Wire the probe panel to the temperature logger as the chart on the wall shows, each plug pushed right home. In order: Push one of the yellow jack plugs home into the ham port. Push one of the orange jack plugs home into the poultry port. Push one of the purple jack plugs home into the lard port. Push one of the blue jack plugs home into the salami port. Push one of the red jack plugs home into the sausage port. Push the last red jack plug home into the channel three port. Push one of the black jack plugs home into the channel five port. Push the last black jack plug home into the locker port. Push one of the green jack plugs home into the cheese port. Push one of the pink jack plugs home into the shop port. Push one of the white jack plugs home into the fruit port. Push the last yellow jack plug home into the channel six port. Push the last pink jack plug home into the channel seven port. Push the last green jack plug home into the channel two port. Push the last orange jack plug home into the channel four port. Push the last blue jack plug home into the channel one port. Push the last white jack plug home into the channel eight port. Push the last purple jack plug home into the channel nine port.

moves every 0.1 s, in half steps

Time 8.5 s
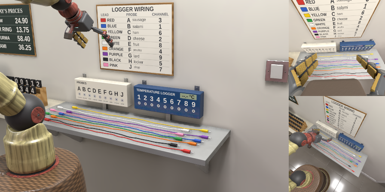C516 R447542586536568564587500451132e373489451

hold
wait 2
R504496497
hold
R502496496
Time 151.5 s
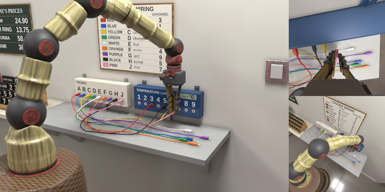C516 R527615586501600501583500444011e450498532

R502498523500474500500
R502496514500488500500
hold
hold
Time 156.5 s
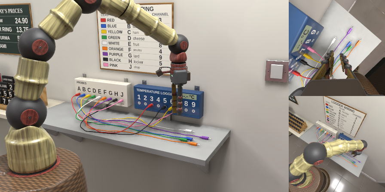C516 R531610568501600501510501400022e447494522

R504508439497578501500
R505524446499574502500
R506554456499562502500
R505574469498548499500
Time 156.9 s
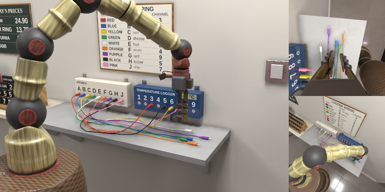C516 R532614557500600501463501407022e450495519

R503570481498530499500
R499546493500514500500
R496520498
hold
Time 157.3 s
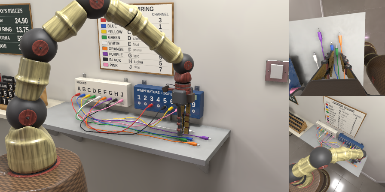C516 R533628554499600500446500416022e454499520

hold
hold
hold
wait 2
R508498502
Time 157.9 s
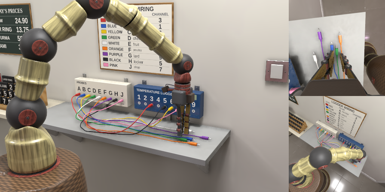C516 R533628554500600500446500416022e454499520

R518502504
R520510505499498497500
R515516505
R507516504
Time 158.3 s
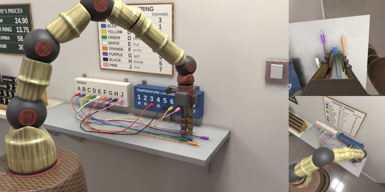C516 R537630555500600500447500415022e457501521

R504512502
R500506500
R498504499
hold
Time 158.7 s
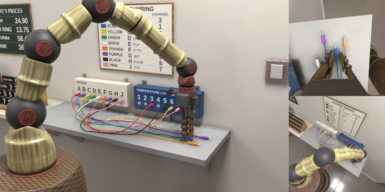C516 R538632556501600500447500415022e459502522

hold
R494504504
R488504505
R479504510
R472504515502500501500
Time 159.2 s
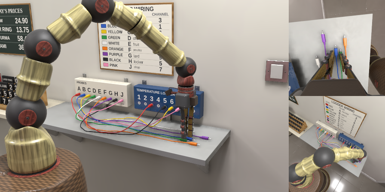C516 R537631556501600500447500415022e458502522

R468504515
R470504514
R474504512
R481502511
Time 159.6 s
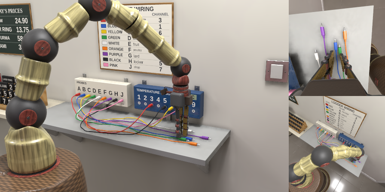C516 R532632560501600499447500415022e455501523

R488496505
R494488499
R494480495
R491476491
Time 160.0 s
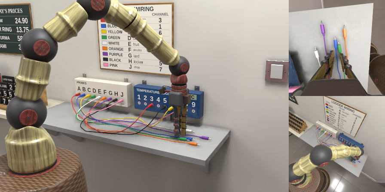C516 R530630560500600500447500415022e454500523

R486480488
R484486487500502500500
R487492491
R490494493
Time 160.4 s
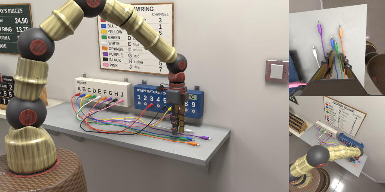C516 R528628558500600500446500416022e451497521

hold
hold
hold
hold
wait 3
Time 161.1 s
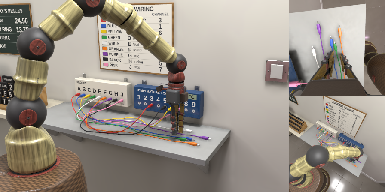C516 R528628558500600500446500416022e451497521

R501498512500496500500
R505500525500492500500
R505508530500490500500
R504514524500492500500
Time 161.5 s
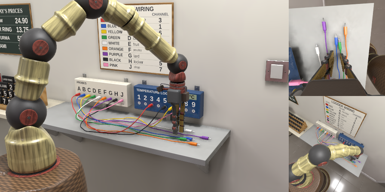C516 R529629562500600500451500413022e452499523

R501522512
R500522504501498498500
R496520498
R496512500
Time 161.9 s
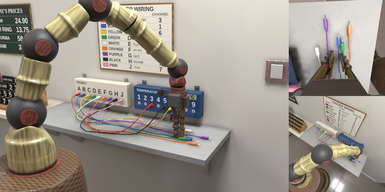C516 R529634563500600500452500412022e455501525

R496506500
hold
hold
R496502498500500500478
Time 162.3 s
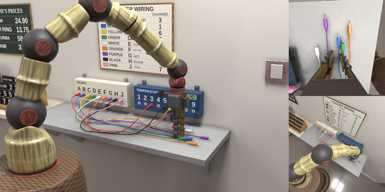C516 R529634564501600500452500412022e455502525

R496500498
hold
hold
hold
hold
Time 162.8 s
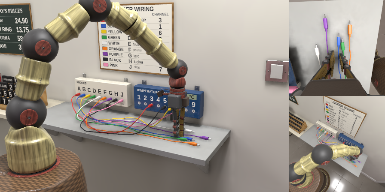C516 R529635564500600500452500412014e455502525

hold
hold
hold
hold
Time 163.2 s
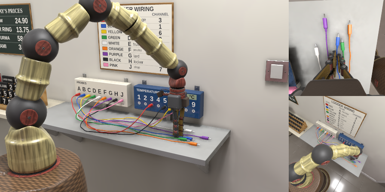C516 R529635563500600500452500412003e455502525

hold
hold
R498488499
R500480500
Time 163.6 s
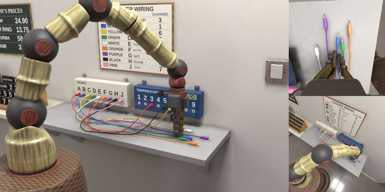C516 R529634564501600500452500412003e455501525

R502464501
R504456502500498500500
R505456507500496500500
R506468510500494500500
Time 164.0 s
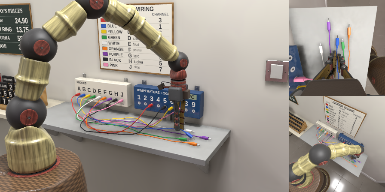C516 R530627564501600500453500412003e453499524

R507484513500494500500
R505496512500494500500
R501508507
R498518504
